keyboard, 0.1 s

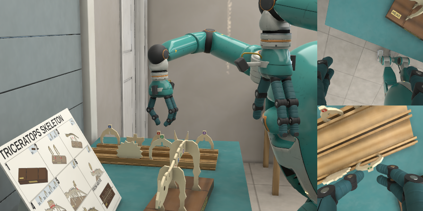R 14 325 1449, 7 100 -2, 86 -7 -51, 21, tips 0 -20 145, 12 19 146, -12 19 146. L 231 186 840, 0 100 1, -18 -1 98, 126, tips 0 75 145, 12 -74 147, -12 -74 147. Base. Camera 485, 0 18 98, 100 0 0

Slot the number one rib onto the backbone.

R> a2 f4 w22 e1
